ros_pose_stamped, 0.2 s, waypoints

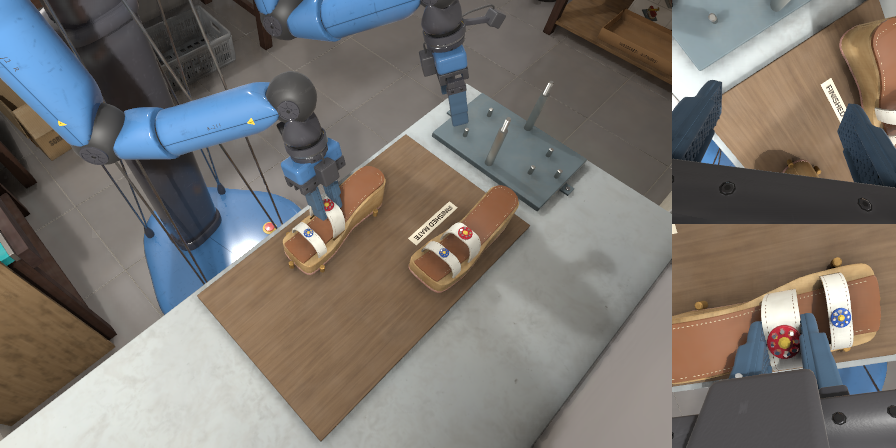R 445 -8 112, 32 -6 -95, -19 -98 0, 27. L 532 279 191, 34 5 -94, 60 -78 18, 94. Camera 725 -377 809, -30 43 -85, 81 58 1
right_pose: {position: {x: 0.4454, y: -0.0084, z: 0.1120}, orientation: {x: 0.982, y: -0.095, z: 0.165, w: 0.014}}
right_gripper: {position: 0.0272}
left_pose: {position: {x: 0.5315, y: 0.2793, z: 0.1908}, orientation: {x: 0.928, y: 0.330, z: 0.170, w: 0.035}}
left_gripper: {position: 0.0940}

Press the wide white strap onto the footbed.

right_pose: {position: {x: 0.4442, y: -0.0082, z: 0.1047}, orientation: {x: 0.982, y: -0.095, z: 0.165, w: 0.013}}
right_gripper: {position: 0.0004}
left_pose: {position: {x: 0.5316, y: 0.2793, z: 0.1908}, orientation: {x: 0.928, y: 0.330, z: 0.170, w: 0.035}}
